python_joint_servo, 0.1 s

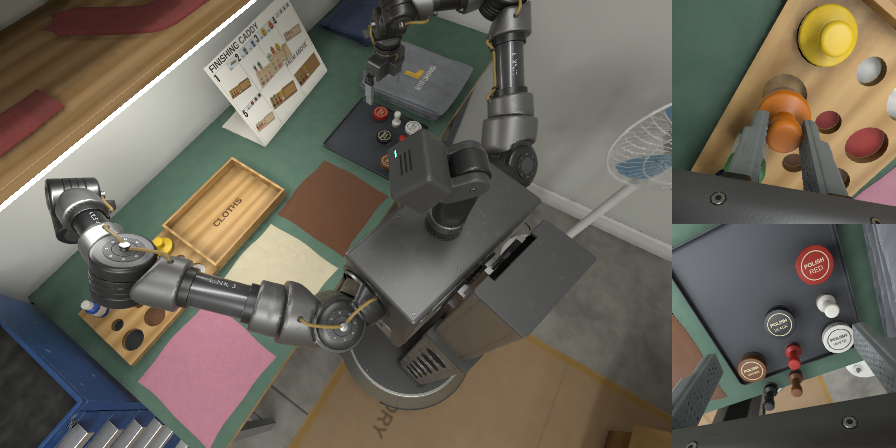R joints -47 143 62 104 -80 32 147, 512 -282 196, 0 0 -100, 10 -100 0, 110. L joints 120 40 -141 56 -77 35 -137, 598 563 101, 0 0 -100, -84 -55 0, 27. Torso joints 589. Base. Camera -48 349 958, 37 -27 -89, -65 -76 -4
right.servo_j([-0.825, 2.502, 1.074, 1.821, -1.398, 0.558, 2.561])
right.gripper.move(0.110)
left.servo_j([2.097, 0.690, -2.464, 0.976, -1.346, 0.611, -2.383])
left.gripper.move(0.027)
torso.move(0.589)
base.move(0.000, 0.000, 0.000)

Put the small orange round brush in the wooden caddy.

left.servo_j([2.090, 0.695, -2.456, 0.984, -1.339, 0.601, -2.370])
left.gripper.move(0.021)
